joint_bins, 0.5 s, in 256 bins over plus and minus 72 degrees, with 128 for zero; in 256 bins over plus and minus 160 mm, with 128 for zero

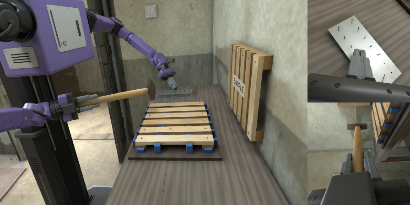R joints -13 60 95 132 88 -67 -148, 198 -57 947, 82 57 -1, 7 -12 -99, 25. L joints 55 85 84 92 139 29 -94, 470 419 839, 49 -47 -74, -69 -72 0, 1. Torso joints 832. Base. Camera 554 -709 1193, -18 91 -36, 98 15 -10

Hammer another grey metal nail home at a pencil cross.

128 128 128 128 128 128 128 0 134 134 126 160 80 119 181 0 128 128 128 128
